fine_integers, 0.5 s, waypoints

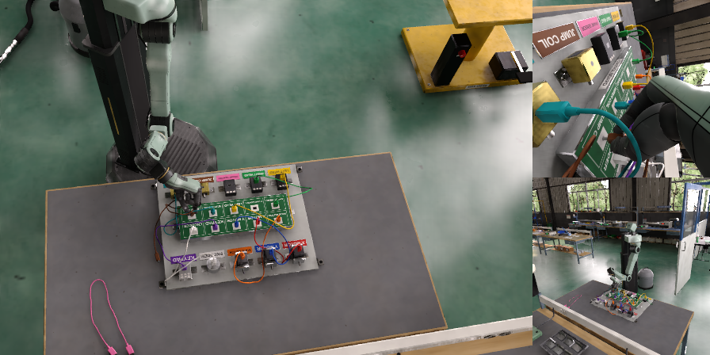R 436 -455 872, 39 -49 -78, 83 55 7, 1, tips 16 40 150, 22 66 151, 8 54 75, -14 52 67. Base. Camera 902 -1220 2754, -13 47 -87, 92 39 8
43583,-45467,87168,12119,21792,-3379,61,1578,4046,14980,2195,6632,15127,828,5403,7528,-1360,5162,6691,0,0,0

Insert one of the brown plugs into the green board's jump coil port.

43756,-44996,86864,12113,21787,-3379,0,1987,5629,14569,2351,5329,14756,828,5404,7628,-1358,5088,6758,0,0,1
